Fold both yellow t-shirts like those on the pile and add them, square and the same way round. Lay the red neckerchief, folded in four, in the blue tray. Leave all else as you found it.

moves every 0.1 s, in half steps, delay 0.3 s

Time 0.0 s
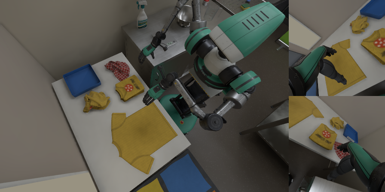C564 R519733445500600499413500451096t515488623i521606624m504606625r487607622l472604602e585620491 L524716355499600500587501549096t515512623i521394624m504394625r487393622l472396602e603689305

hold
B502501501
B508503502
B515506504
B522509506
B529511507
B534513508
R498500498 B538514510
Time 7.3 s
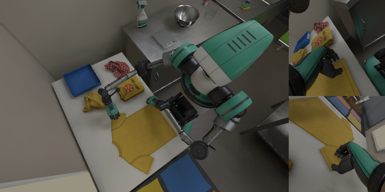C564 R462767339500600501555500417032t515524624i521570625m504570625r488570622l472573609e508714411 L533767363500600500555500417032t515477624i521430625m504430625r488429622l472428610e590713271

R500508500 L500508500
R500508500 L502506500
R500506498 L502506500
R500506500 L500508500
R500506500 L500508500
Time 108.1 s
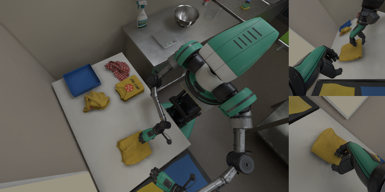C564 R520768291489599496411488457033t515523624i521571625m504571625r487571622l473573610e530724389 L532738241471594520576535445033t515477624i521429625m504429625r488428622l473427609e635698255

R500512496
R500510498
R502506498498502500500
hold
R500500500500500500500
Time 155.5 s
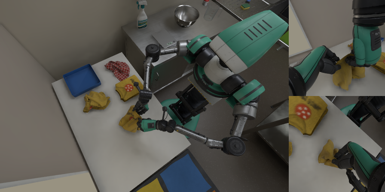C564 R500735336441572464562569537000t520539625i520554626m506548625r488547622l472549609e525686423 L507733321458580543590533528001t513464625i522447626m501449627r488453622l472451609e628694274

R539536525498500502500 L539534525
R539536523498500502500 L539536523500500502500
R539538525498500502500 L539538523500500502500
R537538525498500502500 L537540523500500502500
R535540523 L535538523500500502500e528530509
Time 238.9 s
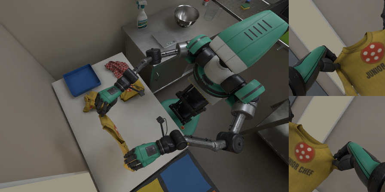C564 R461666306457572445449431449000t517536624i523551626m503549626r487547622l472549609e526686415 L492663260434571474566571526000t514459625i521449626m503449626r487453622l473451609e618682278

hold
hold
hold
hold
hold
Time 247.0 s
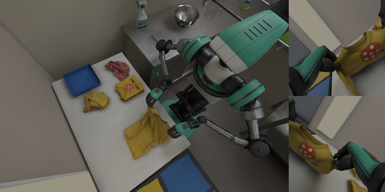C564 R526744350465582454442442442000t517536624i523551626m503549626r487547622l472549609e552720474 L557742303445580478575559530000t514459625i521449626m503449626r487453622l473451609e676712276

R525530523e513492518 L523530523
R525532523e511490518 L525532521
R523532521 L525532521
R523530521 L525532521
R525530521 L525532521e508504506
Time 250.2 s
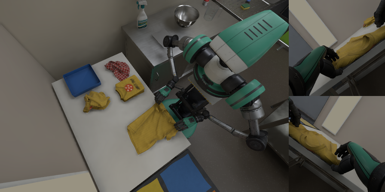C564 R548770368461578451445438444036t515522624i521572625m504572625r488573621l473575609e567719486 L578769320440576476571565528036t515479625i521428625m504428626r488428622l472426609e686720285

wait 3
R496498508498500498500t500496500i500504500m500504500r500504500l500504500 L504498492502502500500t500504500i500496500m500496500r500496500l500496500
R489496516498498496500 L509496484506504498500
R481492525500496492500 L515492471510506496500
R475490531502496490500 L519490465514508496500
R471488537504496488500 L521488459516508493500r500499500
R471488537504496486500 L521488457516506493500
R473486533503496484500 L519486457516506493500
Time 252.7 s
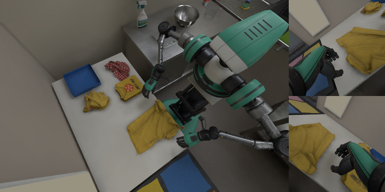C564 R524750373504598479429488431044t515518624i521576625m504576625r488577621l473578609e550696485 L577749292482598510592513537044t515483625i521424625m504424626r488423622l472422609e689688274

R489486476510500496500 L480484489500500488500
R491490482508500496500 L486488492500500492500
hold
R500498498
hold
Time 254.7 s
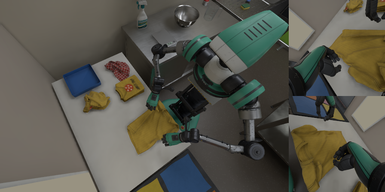C564 R534750348506600496469499405000t516543621i521556624m504557624r488560621l473562609e541719457 L553749294499600506600501506019t515469623i521435625m504434625r488432622l472430609e662707272

R523524477502468504500 L470526515494522500500
R521526479502470506500 L470526515496520500500
R521528483500472504500e497502482 L470530513496518500500
R520534485500484502500 L472536513
R518540489 L476540513498504502500
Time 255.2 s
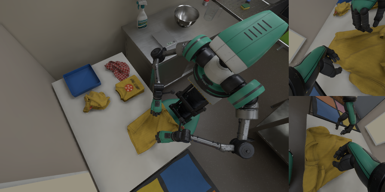C564 R540757341503600500499500400010t515534624i521559625m504559625r488560621l473562609e540722450 L544756298500600502599500487026t515474624i521433626m504433625r488432622l472430609e652712274

R518546493 L480544513
R516544493 L482540511
R512536498 L486532508
R508524498 L492524506
R504512500 L496512502
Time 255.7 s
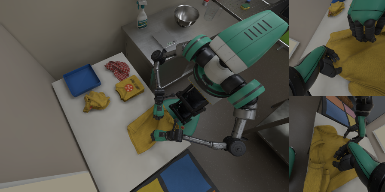C564 R546768337501600500509500400010t515534624i521559625m504559625r488560621l473562609e542725446 L537767301500600500598500480026t515474624i521433626m504433625r488432622l472430609e644717278

R502504500500498500500 L500504502
hold
hold
hold
L500502500
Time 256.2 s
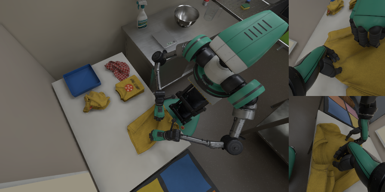C564 R547772337501600500509500400010t515534624i521559625m504559625r488560621l473562609e543726446 L536770302500600500598500480026t515474624i521433626m504433625r488432622l472430609e643718279

L500504500
L500506500
L500506500
L500506500
L500506500
L500506500
L500508500i500499500m500499500
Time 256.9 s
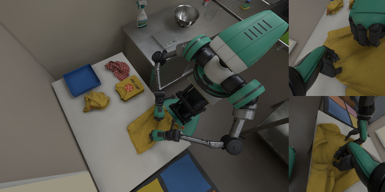C564 R547771337501600500509500400010t515534624i521559625m504559625r488560621l473562609e543726446 L536772302500600500598500480026t515474624i521433626m504433625r488432622l472430609e643719279

hold
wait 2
R502502504 Li500498500
R504502510 Lm500498501
R510504514 Lt501499500
R513504516 Li500498501
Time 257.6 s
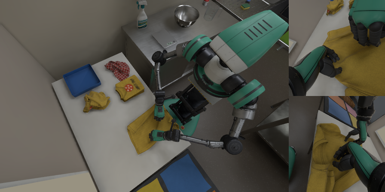C564 R547771337501600500509500400010t515534624i521559625m504559625r488560621l473562609e543726446 L536772302499600500598501480026t515474624i521434625m504433625r488432622l472430609e643719280

R517504517
R519502515
R521500515
R520500513 L502508500
R522500513 Lm500498501
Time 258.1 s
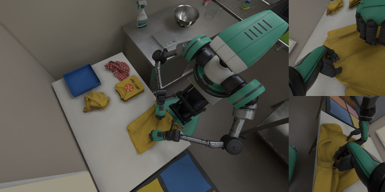C564 R550772341501600500509500400010t515534624i521559625m504559625r488560621l473562609e544726450 L536772302499600500598501480026t515474624i521433625m504433625r488432622l472430609e643719280

R520500513 Li500497501
R521500515
R522500513
R522500513 Lt501500500
R520500513
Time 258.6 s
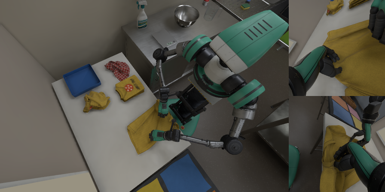C564 R556772345501600500509500400010t515534624i521559625m504559625r488560621l473562609e545726454 L536772302499600500598501480026t515473624i521433625m504433625r488432622l472430609e643719280

R520500513 Li500497500
R520500513 Lt500501500
R521500515 Lm500498501
R521502515
R519502515
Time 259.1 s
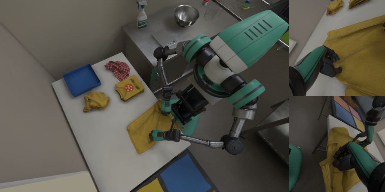C564 R561772349501600500509500400010t515534624i521559625m504559625r488560621l473562609e547726458 L536772302499600500598501480026t515473624i521433625m504433625r488432622l472430609e643719280

R519504515
R521504515
R519506515
R517506515 Lt500501501
R514506514
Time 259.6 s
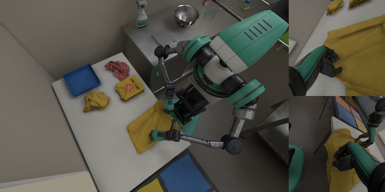C564 R567773353501600500509500400010t515534624i521559625m504559625r488560621l473562609e549726462 L536772302499600500598501480026t515474624i521432625m504433625r488432622l472430609e643719280

R510502510 Li500499501m499497501
R506502506
hold
R500500500 Lm500498501
L502508500
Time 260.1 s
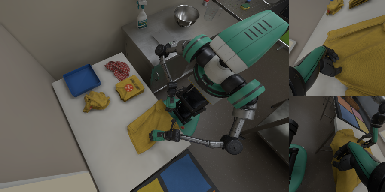C564 R571774357501600500509500400010t515534624i521559625m504559625r488560621l473562609e550725465 L536772302499600500598501480026t515473625i521432626m504432625r488432622l472430609e643719280

Li501499500
Lt500501499m500499500
hold
Lm501499500
Lt500501500
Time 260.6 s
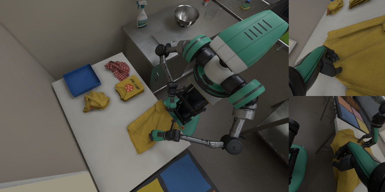C564 R571774357501600500509500400010t515534624i521559625m504559625r488560621l473562609e550725465 L536772302499600500598501480027t515473625i521432626m504432626r488432622l472430609e643719280

R500500500 L502506500t500501500i500501500r500501500l500501500
Lt500496500i499503500m500501500r500506500l500505500
L502508500t501492499i499505499m500502500
Lt501489497i500506498m500503499
Lt500494499i500504499m500503500r500503500l501503500
Lt499500500i500501500m500501500
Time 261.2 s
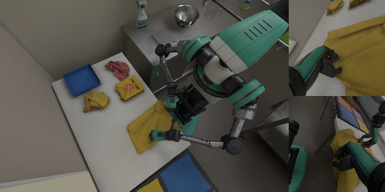C564 R571774357501600500509500400010t515534624i521559625m504559625r488560621l473562609e550725465 L536772302499600500598501480022t515471624i521435625m504433625r488437622l472434609e643719280

Lt499504502i500499501
L502508500r500501500l500501500
Lt500503501r500501500l500502500
Li500500501m500500501r500502500
R498496500t500497500i500503500m500503500r500503500l500503500 L502504498
R498482502t500493500i500507500m500506500r500506500l500506500 L502488498i500498501r500499500l500498500
R496464502t500494500m500506500 L502468496500500498500t500503500i500497500m500499500r500495500l500495500
R494448502 L500444492t500503500i500497500m500499500r500493500l500493500
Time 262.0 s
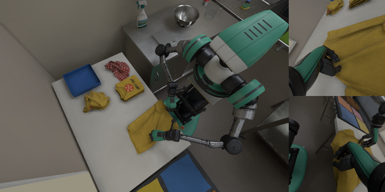C564 R571774357501600500509500400010t515534624i521559625m504559625r488560621l473562609e550725465 L536772302499600500598501480016t515468624i521438625m504436624r488441622l473439609e643719280

R490440502500502500500 L500436490500500498500
R484442501500506500500 L498444488500496498500
R476450497500512500500 L498456488500494500500
R460456487498518500500 L497466484500492502500
R445460478498520500500 L497470482500490502500
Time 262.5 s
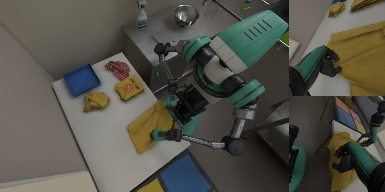C564 R569762358501600500508500400023t515528624i521566625m504566625r488566621l473568609e547722465 L536761300500600500598500481022t515471624i521435625m504435625r488435622l473432609e642715277

R433464472498520500500 L497476480500488502500
R427470468498522500500 L497480482500488502500
R427478466498522500500 L495486484500490502500
R429484464498520500500 L494490488500490502500
R433492466498520502500 L492496490500490502500
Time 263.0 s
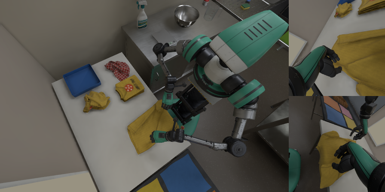C564 R555752353501600498491498400023t515528624i521566625m504566625r488566621l473568609e543720460 L535753296499600500599501490022t515472624i521435625m504435625r488434622l473432609e643713276

R437498466498520502500e489502468 L492498494500490502500
R439502464498520502500 L492500496500490502500
R439502462498520502500 L490502496500490502500
R441506462498522502500 L490504496500490502500
R443510462498520502500 L490506498500490500500
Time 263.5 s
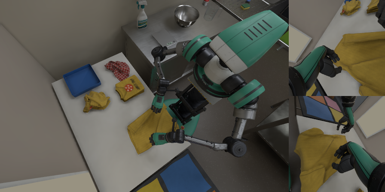C564 R538749343501600497473497404023t515528624i521566625m504566625r488566621l473568609e540721450 L534751293497600500600503499022t515472624i521435625m504435625r488434622l473432609e642713276

R449512462498518502500 L492508498500492500500
R455512465498516502500 L492508498500494502500
R467510475498512502500 L494508500500494502500
R479508483498508502500 L496506502
R490504492
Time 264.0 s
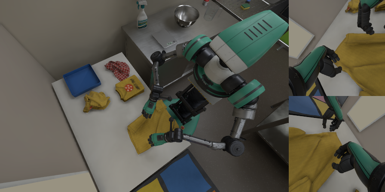C564 R523752333500600496457497410023t515528624i521566625m504566625r488566621l473568609e539724439 L531753292496600500600504507022t515472624i521435625m504435625r488434622l473432609e641714277

R496500498500502500500
hold
hold
hold
B505500500
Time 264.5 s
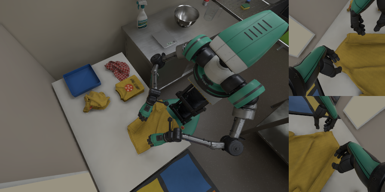C564 R519753330499600496452496412023t515528624i521566625m504566625r488566621l473568609e539724437 L530754292495600500599504509022t515472624i521435625m504435625r488434622l473432609e640715278

B513500500
R498502498 B521500500
B528500501
B533500501
B535500500
B535500500
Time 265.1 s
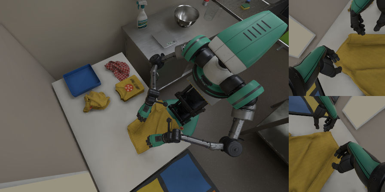C564 R514753326499600496452496413023t515528624i521566625m504566625r488566621l473568609e533724432 L525754289495600500599505509022t515472624i521435625m504435625r488434622l473432609e634715273

B532500501
L500498500 B528500501
B522500500
B514500500
hold
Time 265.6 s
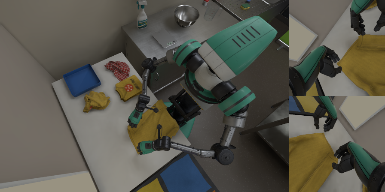C564 R499754316499600496452496412023t515528624i521566625m504566625r488566621l473568609e518724422 L510754279496600500599504509022t515472624i521435625m504435625r488434622l473432609e619715264

hold
hold
hold
hold
hold
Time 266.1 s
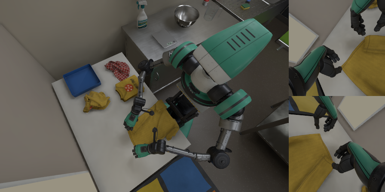C564 R495753314499600496452496412023t515528624i521566625m504566625r488566621l473568609e515724420 L507754276495600500599505509022t515472624i521435625m504435625r488434622l473432609e616715262

hold
hold
R504508502 L502508502
R504522502502500500500 L500518502500500498500
R506536502 L500532504
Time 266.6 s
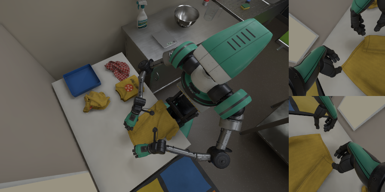C564 R495754313499600496452496412023t515528624i521566625m504566625r488566621l473568609e515724420 L506754276496600500599504509022t515472624i521435625m504435625r488434622l473432609e616715262

R510544500502500498500 L500538504500500498500
R512548502504500498500 L502544506500500496500
R510546502504500498500 L502542506
R508542504 L502538504498500498500
R508536502502500498500 L500532504498500498500
